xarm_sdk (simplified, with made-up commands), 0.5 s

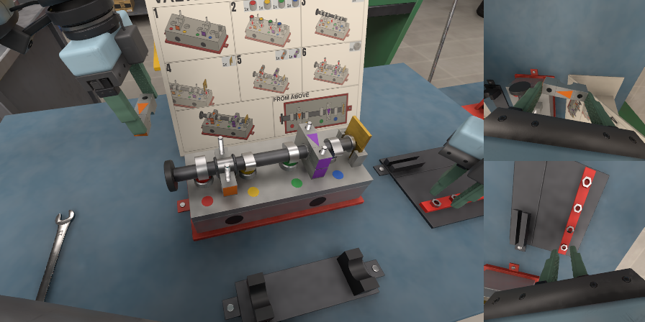R 453 -301 901, 0 0 -100, -62 -78 0, 22. L 489 208 995, 2 -16 -99, 98 18 0, 78. Base. Head 8 51. Camera 212 10 1232, 62 8 -78, 13 -99 0
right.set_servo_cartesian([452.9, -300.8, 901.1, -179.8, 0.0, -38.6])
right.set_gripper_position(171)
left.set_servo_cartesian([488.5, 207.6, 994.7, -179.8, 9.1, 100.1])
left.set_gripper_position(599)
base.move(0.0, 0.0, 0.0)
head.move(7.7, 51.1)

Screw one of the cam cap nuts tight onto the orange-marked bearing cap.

right.set_servo_cartesian([453.0, -301.0, 901.1, -179.8, 0.0, -38.6])
left.set_servo_cartesian([441.0, 95.9, 1033.3, -180.1, 9.2, 108.2])
left.set_gripper_position(522)
base.move(0.0, -0.1, 0.0)
